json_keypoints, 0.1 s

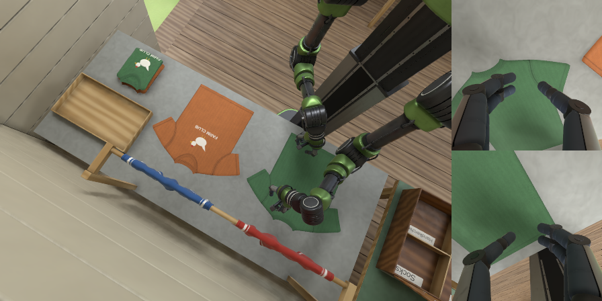R 266 109 134, 0 0 -100, 0 -100 0, 35, tips 0 -27 146, 12 25 146, -12 25 146. L 523 234 148, 14 0 -99, 0 -100 0, 35, tips 0 27 145, 12 -26 146, -12 -26 146. Base. Camera 766 122 1157, -17 -18 -97, -85 53 5
{"right": {"points": [265.6, 109.0, 253.6, 265.5, 136.6, 133.6, 265.5, 81.3, 133.6], "thumb": [0.0, -26.9, 145.6], "index": [11.5, 25.5, 146.4], "middle": [-11.5, 25.5, 146.4]}, "left": {"points": [505.5, 234.4, 266.5, 522.7, 206.8, 147.7, 522.7, 262.2, 147.8], "thumb": [0.0, 26.9, 145.4], "index": [11.5, -25.6, 146.1], "middle": [-11.5, -25.6, 146.1]}, "base": [0.0, 0.0, 0.000]}

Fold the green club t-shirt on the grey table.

{"right": {"points": [264.6, 109.7, 253.4, 264.7, 137.5, 133.4, 264.7, 81.7, 133.4], "thumb": [0.0, -27.1, 145.0], "index": [11.5, 26.4, 146.2], "middle": [-11.5, 26.4, 146.2]}, "left": {"points": [504.5, 235.1, 266.8, 521.8, 207.4, 148.1, 521.9, 262.8, 148.1], "thumb": [0.0, 26.7, 145.5], "index": [11.5, -26.0, 146.2], "middle": [-11.5, -26.0, 146.2]}, "base": [-15.8, 15.8, 0.111]}
